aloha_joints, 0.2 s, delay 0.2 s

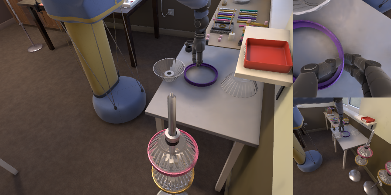R joints 96 11 -127 88 -56 6 47, 789 2 766, 2 -2 -100, -51 86 -3, 3, tips 0 -13 174, 15 12 178, -15 13 178. Torso joints 724. Base. Camera 1082 -972 1500, -42 56 -71, 85 51 -10
[1.681, 0.186, -2.216, 1.538, -0.969, 0.098, 0.813, 0.02, 0.000, -0.013, 0.174, 0.015, 0.012, 0.178, -0.015, 0.013, 0.178, 0.724, 0.000, 0.000, 0.000]

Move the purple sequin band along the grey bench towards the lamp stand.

[1.727, 0.127, -2.225, 1.571, -1.062, 0.046, 0.889, 0.00, 0.000, 0.009, 0.163, 0.015, -0.008, 0.168, -0.015, -0.009, 0.167, 0.724, 0.000, 0.000, -0.001]
